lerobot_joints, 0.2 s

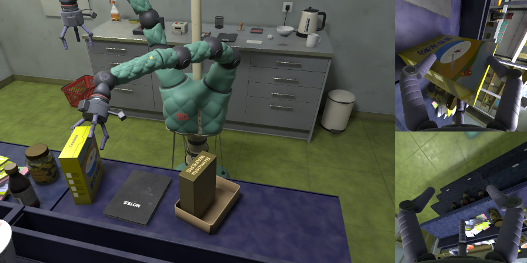R joints 17 -7 9 81 -19 91 -18, 375 -437 322, 0 0 -100, 0 100 0, 102. L joints -36 69 20 19 -69 47 7, 813 -212 155, 86 5 -51, 41 52 75, 100. Torso joints 265. Camera 1507 288 743, -80 -15 -57, -18 98 -1
{"right_j1.pos": 16.7, "right_j2.pos": -7.3, "right_j3.pos": 8.6, "right_j4.pos": 81.2, "right_j5.pos": -19.2, "right_j6.pos": 91.4, "right_j7.pos": -18.3, "right_grip.pos": 100, "left_j1.pos": -36.0, "left_j2.pos": 69.4, "left_j3.pos": 19.6, "left_j4.pos": 18.8, "left_j5.pos": -69.1, "left_j6.pos": 46.9, "left_j7.pos": 6.9, "left_grip.pos": 98, "t1.pos": 265.1}

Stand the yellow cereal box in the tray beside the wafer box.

{"right_j1.pos": 16.7, "right_j2.pos": -7.3, "right_j3.pos": 8.6, "right_j4.pos": 81.1, "right_j5.pos": -19.2, "right_j6.pos": 91.4, "right_j7.pos": -18.3, "right_grip.pos": 100, "left_j1.pos": -36.0, "left_j2.pos": 69.8, "left_j3.pos": 19.1, "left_j4.pos": 18.7, "left_j5.pos": -68.9, "left_j6.pos": 47.0, "left_j7.pos": 6.6, "left_grip.pos": 71, "t1.pos": 265.1}
